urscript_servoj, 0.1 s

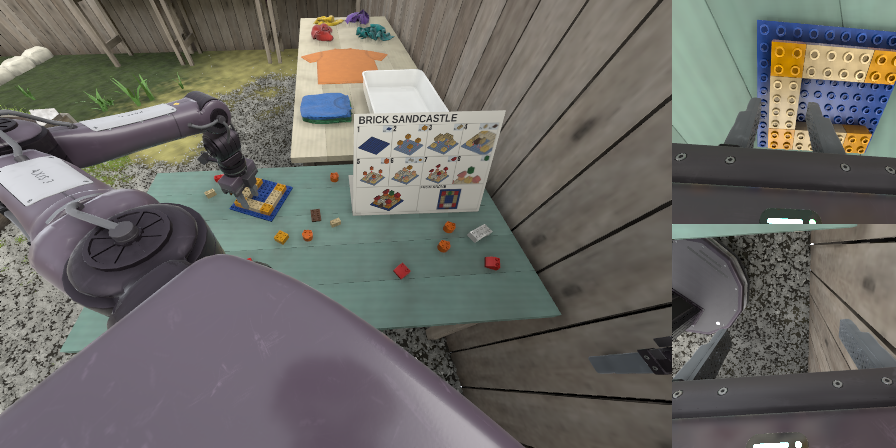R joints 151 55 -142 122 -76 27 101, 403 -280 223, 0 0 -100, 70 -71 0, 110. L joints 85 103 -98 99 -76 -1 15, 302 561 51, 1 0 -100, 94 33 1, 45. Torso joints 638. Base. Head 39 55. Camera 109 46 598, 44 36 -82, 63 -78 0
servoj([2.6302, 0.9515, -2.4716, 2.1271, -1.3187, 0.4790, 1.7628]) # right
rq_move(0) # right
servoj([1.4786, 1.7993, -1.7086, 1.7289, -1.3332, -0.0151, 0.2659]) # left
rq_move(150) # left
set_torso([0.638])
set_base([0.000, 0.000, 0.0000])
set_head([0.6837, 0.9672])

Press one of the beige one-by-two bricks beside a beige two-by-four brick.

servoj([2.6309, 0.9502, -2.4711, 2.1268, -1.3187, 0.4804, 1.7635]) # right
servoj([1.4001, 1.8236, -1.6291, 1.6279, -1.3381, 0.0315, 0.0290]) # left
set_base([0.000, 0.000, -0.0001])
set_head([0.6819, 0.9670])
